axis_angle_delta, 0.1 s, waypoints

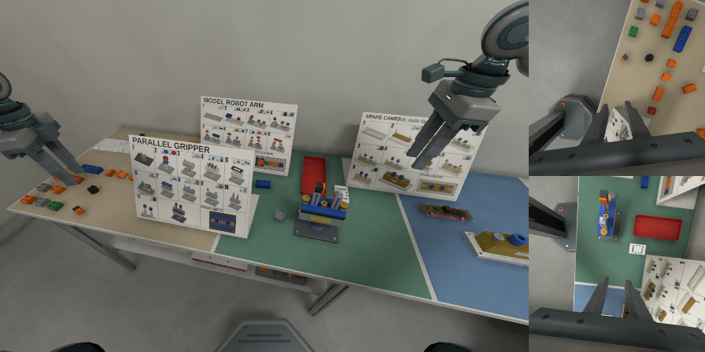R 495 -385 299, 0 1 -100, 97 -24 -1, 38. L 512 552 219, 0 0 -100, 97 26 0, 38. Base. Head 0 46. Camera 135 0 608, 69 0 -72, 0 -100 0

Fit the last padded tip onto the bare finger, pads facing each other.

right position: 0.3 -4.7 0.7; rotation: -0.61 -0.31 0.73 1.1
left position: 0.4 3.2 -2.5; rotation: 0.00 0.00 1.00 29.5
base: 0.0 0.0 0.0
head: -0.7 0.1
